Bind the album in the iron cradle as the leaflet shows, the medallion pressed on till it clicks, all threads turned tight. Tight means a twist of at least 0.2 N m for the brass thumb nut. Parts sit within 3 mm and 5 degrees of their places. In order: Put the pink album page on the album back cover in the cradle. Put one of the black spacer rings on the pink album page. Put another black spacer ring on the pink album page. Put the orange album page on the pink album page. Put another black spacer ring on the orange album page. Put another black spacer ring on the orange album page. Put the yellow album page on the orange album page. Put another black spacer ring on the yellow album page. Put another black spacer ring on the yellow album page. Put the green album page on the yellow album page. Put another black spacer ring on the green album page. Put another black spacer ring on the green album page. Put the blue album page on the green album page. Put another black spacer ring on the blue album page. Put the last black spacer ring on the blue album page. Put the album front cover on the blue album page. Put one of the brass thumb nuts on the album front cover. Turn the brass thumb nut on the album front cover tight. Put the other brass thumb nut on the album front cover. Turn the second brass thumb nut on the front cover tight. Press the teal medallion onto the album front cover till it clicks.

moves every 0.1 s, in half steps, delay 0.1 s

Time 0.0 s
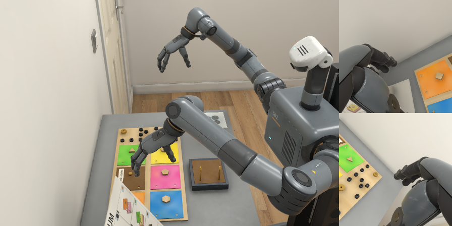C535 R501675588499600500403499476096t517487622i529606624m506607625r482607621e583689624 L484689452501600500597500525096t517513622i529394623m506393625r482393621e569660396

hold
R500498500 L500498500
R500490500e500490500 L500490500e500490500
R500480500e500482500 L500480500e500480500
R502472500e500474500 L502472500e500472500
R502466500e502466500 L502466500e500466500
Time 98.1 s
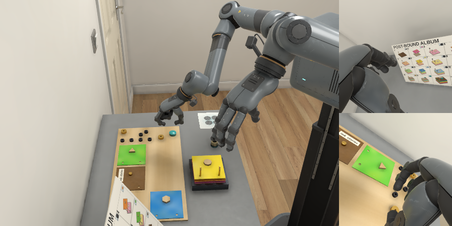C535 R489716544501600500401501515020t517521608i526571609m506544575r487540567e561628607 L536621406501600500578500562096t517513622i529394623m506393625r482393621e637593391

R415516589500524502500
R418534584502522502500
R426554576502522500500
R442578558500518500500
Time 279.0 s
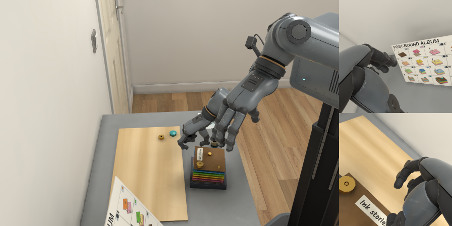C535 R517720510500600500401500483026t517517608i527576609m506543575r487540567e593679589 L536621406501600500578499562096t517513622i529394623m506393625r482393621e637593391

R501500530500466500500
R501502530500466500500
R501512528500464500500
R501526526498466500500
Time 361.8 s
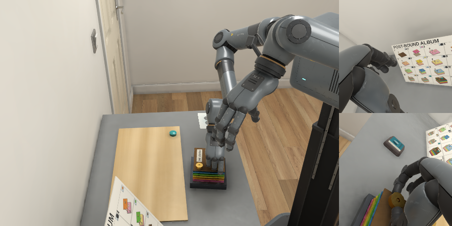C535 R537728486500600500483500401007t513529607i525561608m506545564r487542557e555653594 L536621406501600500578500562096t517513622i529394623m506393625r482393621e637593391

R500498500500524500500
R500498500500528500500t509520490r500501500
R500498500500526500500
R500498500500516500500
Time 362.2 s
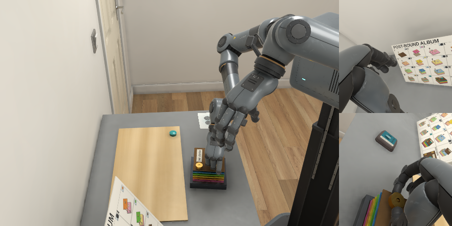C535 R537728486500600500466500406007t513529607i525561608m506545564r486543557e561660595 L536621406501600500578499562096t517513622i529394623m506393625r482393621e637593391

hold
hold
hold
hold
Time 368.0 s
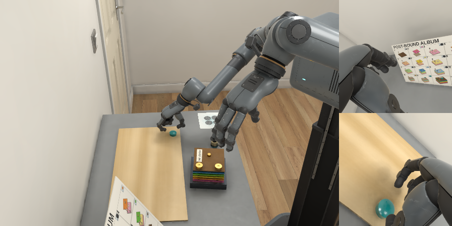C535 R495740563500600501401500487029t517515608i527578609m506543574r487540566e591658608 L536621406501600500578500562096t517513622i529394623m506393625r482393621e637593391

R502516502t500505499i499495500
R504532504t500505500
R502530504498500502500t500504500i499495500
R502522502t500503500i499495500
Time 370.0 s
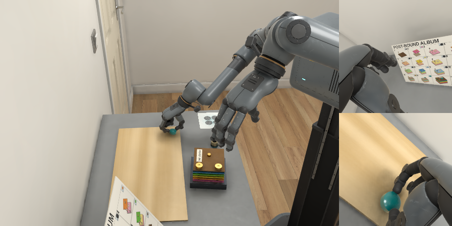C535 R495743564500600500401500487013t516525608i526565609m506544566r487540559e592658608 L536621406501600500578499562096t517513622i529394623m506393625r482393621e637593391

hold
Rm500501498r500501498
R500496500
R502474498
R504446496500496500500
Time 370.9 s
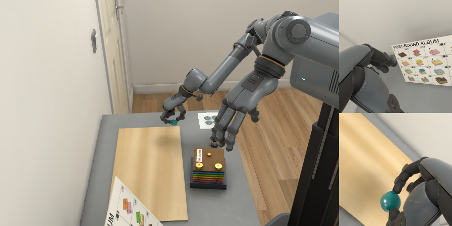C535 R498723559499600500402499481013t516525608i526565609m506545563r487542556e593645614 L536621406501600500578499562096t517513622i529394623m506393625r482393621e637593391

R551442412500486498500e488480504
R557464402500484498500e484502496
R559482396500484500500e478520491
R559494394500484500500e467532483
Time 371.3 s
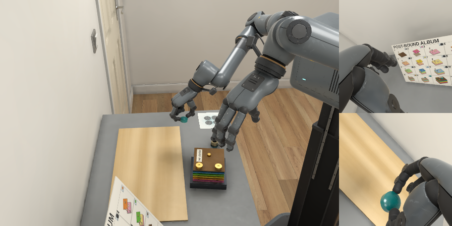C535 R510712539500600500405500470013t516525608i526565609m506545563r487542556e590645614 L536621406501600500578499562096t517513622i529394623m506393625r482393621e637593391

R561498394500486498500e463542477
R561500398498486498500e461546471
R557502404498490500500e461550465
R550506415498492500500t503509496r500501500
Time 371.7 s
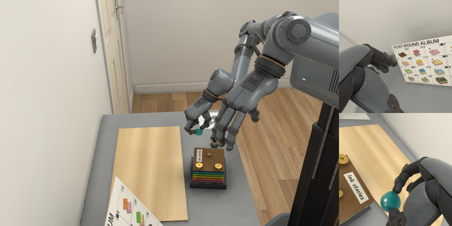C535 R523712516500600500408500460013t516525608i526565609m506545563r487542556e581655608 L536621406501600500578500562096t517513622i529394623m506393625r482393621e637593391

R532514441
R515522472
R506516492
R502506500
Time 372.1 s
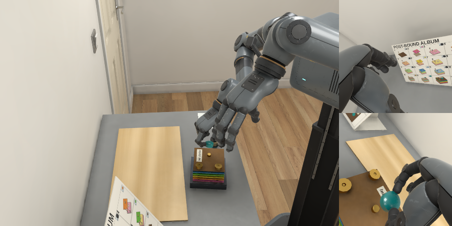C535 R529715505500600500409500458013t517525608i526565609m506545563r486543556e579662603 L536621406501600500578499562096t517513622i529394623m506393625r482393621e637593391

hold
hold
R498514500
R498530502
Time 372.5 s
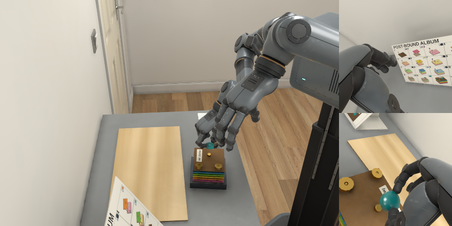C535 R529716505500600500409500458013t517525608i526565609m506545563r486543556e579662603 L536621406501600500578500562096t517513622i529394623m506393625r482393621e637593391

R500532502
R500528502
R500520500
R500514500
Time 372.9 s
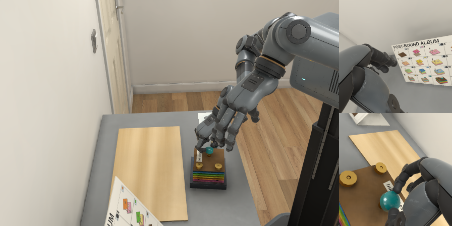C535 R529723506500600500409500458013t517525608i526565609m506545563r486543556e581664602 L536621406501600500578499562096t517513622i529394623m506393625r482393621e637593391

R500510500
R500510500
R500508500
R500508500
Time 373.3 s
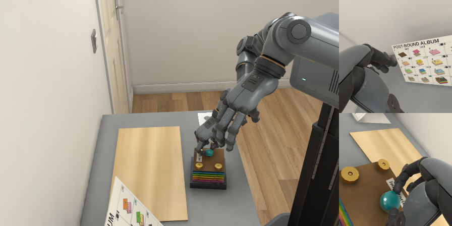C535 R529725506500600500409500458013t517525608i526565609m506545563r486543556e581665601 L536621406501600500578500562096t517513622i529394623m506393625r482393621e637593391

R500508500
R500506500
hold
hold
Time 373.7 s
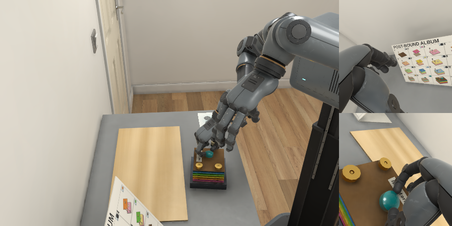C535 R529726506500600500409500458013t517525608i526565609m506545563r486543556e581665601 L536621406501600500578499562096t517513622i529394623m506393625r482393621e637593391

R500506502
R500510502t502514493i499486493m500500501r500500501
R500512502t503521490i499480489
R500514500
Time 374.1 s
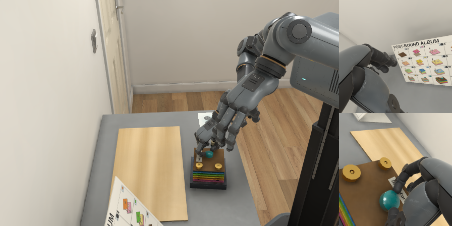C535 R529726506499600499409499458013t517526607i526565609m506545564r486543557e582665601 L536621406501600500578500562096t517513622i529394623m506393625r482393621e637593391

R500516500
R498520502i498479488m500500499r500500499
R498522502
R498524502t503519493i498478487
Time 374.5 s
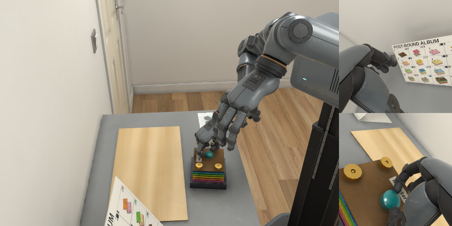C535 R529727506499600499409499458012t517526606i526566610m506545564r486543557e582666601 L536621406500600500578500562096t517513622i529394623m506393625r482393621e637593391

R498526502e498502498
R498528502
R498530502
hold
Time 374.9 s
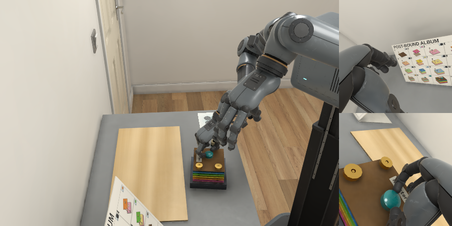C535 R529727505499600499409498458013t516526606i526566610m506545563r486543556e581665601 L537621406500600500578500562096t517513622i529394623m506393625r482393621e637593391

hold
R498518502
R498508504
R498502502
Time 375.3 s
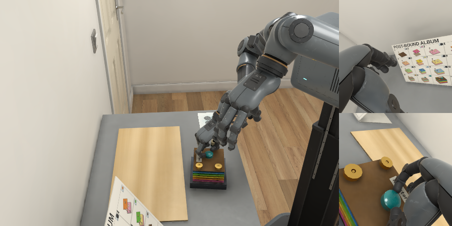C535 R529727505499600499409499458012t516526606i526566610m506545563r486543556e581665601 L536621406500600500578500562096t517513622i529394623m506393625r482393621e637593391

R498498502
R498498502
hold
hold
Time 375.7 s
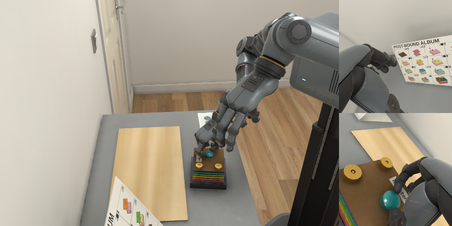C535 R529726505500600500409500458012t516526607i526565610m506545563r486543556e581665601 L536621406501600500578499562096t517513622i529394623m506393625r482393621e637593391

R498500504 L498500502
Rt504518492i499481488
Rt501508497i499490495
R498498502t500499500i500500501
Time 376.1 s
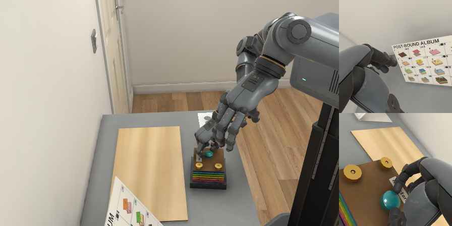C535 R529726506500600500409500458012t516526607i526566610m506545563r486543556e581665601 L536621406501600500578499562096t517513622i529394623m506393625r482393621e637593391

Ri500501500 L502500500
Rt500498500i500502500
Rt500497500i500503499
R502500500t500496500i500505500
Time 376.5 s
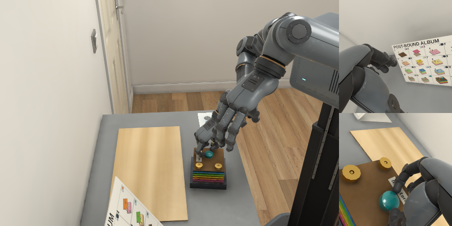C535 R529726506500600500409500458014t516525607i526567610m506545563r486543556e581665601 L536621406501600500578500562096t517513622i529394623m506393625r482393621e637593391

Rt501490502i501510499m500499505r500498504
Rt501486507i501514504m500500506r500497506
Rt501484513i501516511m500501507r500498508
Rt500483514i501517514m500500506
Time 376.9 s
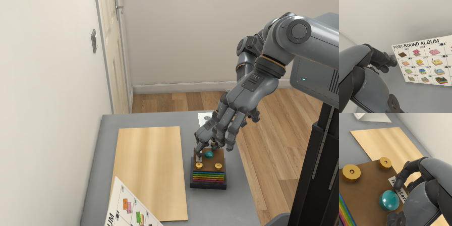C535 R529726506500600500409500458032t516513612i527579612m506544568r487540561e581665601 L536621406501600500578500562096t517513622i529394623m506393625r482393621e637593391

Rt501488509m500500505r500500504
Rt501488504i500506504m500499504r500500503
Rt501487501
Rt502488500
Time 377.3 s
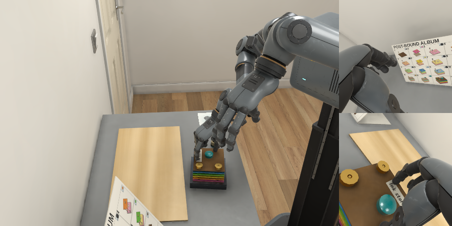C535 R528724505500600500409500458046t516506624i528594625m506544574r487540566e580664601 L536621406501600500578500562096t517513622i529394623m506393625r482393621e637593391

Rt502489499
Rt501490498
Rt500494498
R502512504i500498501
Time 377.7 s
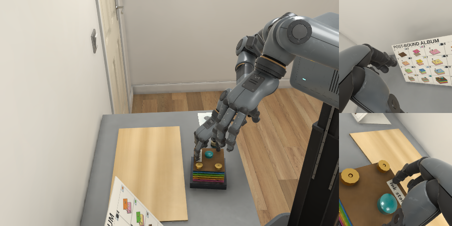C535 R529725505500600499409499458056t518497623i528596624m506544574r487540567e580664601 L536621406501600500578500562096t517513622i529394623m506393625r482393621e637593391

R502510504
R502508502t500499500i500497501
R500492502t500502501
R500470502t500503501i500496501
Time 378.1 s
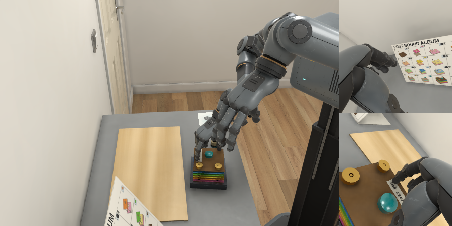C535 R529725506499600499409499458060t518494622i528596625m506544574r487540567e581664602 L536621406501600500578500562096t517513622i529394623m506393625r482393621e637593391

R488440498t499504501i500498500
R474422493502498500500i500501500
R454420487502496500500t499502500e446478494
R436428484500494500500e440478488
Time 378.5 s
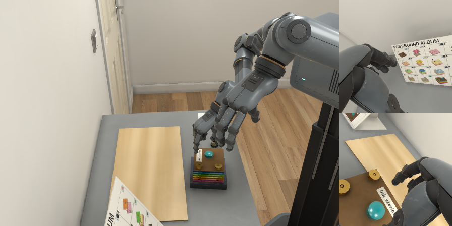C535 R525711505500600500410499457055t517497623i528593625m506544574r487540567e574660602 L536621406501600500578500562096t517513622i529394623m506393625r482393621e637593391

R423438482500494500500t500501500e437480482
R419442480502494500500
R419446480500494500500
R421448482500494500500
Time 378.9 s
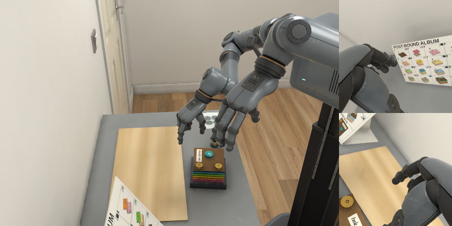C535 R508697501500600500412500453054t517498623i528594625m506544574r487540567e560656597 L536621406501600500578500562096t517513622i529394623m506393625r482393621e637593391

R436456486500496500500
R454466487
R474482493
R490494498500498502500
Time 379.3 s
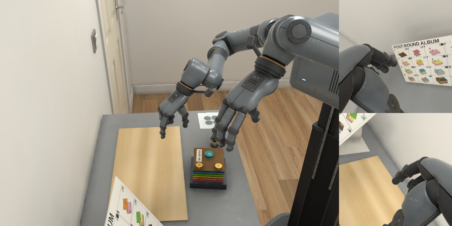C535 R496689498501600500413501451054t517498623i528594625m506544574r487540567e554654593 L536621406501600500578500562096t517513622i529394623m506393625r482393621e637593391

hold
hold
R502500500
hold
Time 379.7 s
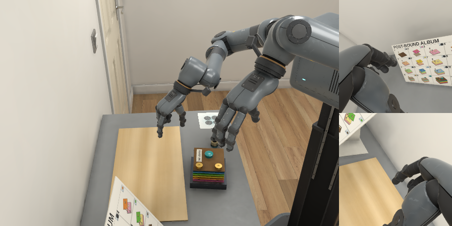C535 R495688498500600500413500450054t517498623i528594625m506544574r487540567e553654592 L536621406501600500578500562096t517513622i529394623m506393625r482393621e637593391

hold
hold
hold
hold
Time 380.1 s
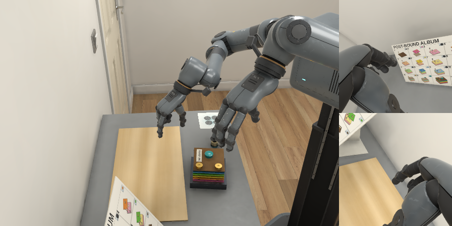C535 R495688498500600500413500451054t517498623i528594625m506544574r487540567e553654592 L536621406501600500578499562096t517513622i529394623m506393625r482393621e637593391

hold
hold
hold
hold
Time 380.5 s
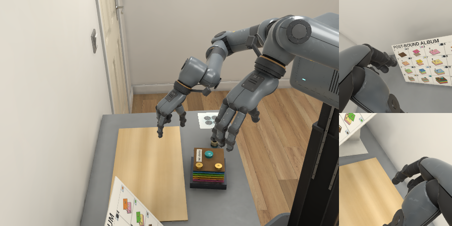C535 R495688498500600500413500451054t517498623i528594625m506544574r487540567e553654592 L536621406501600500578499562096t517513622i529394623m506393625r482393621e637593391

done
